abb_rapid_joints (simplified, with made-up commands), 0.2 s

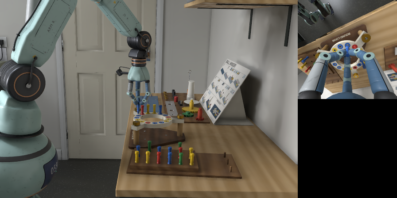R joints -37 15 112 -8 46 6, 340 258 150, 0 0 -100, 81 59 0, 7, tips 0 -11 146, 11 6 146, -10 5 146. Torso joints 243. Base. Camera 350 -990 485, 2 97 -25, 100 -2 2
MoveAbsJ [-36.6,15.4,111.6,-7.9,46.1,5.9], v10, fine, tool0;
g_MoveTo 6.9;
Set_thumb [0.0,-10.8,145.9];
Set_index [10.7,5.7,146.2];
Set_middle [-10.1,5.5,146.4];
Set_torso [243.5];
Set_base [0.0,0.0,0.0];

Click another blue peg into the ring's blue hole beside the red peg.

MoveAbsJ [-36.5,15.3,113.1,-8.4,43.2,6.3], v40, fine, tool0;
g_MoveTo 0.0;
Set_thumb [0.0,1.3,139.7];
Set_index [-4.5,-2.6,136.7];
Set_middle [6.0,-3.6,136.0];
Set_base [0.1,0.0,0.0];
